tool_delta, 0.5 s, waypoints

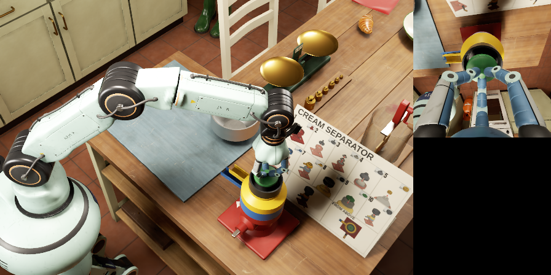R 160 1007 677, 1 100 0, 16 0 -99, 8, tips 0 -12 146, 10 6 145, -11 6 146. Base. Camera 1303, 0 78 62, 100 0 0

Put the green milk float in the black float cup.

R501500535500501500492t500511495i486492492m514492492 B500500500
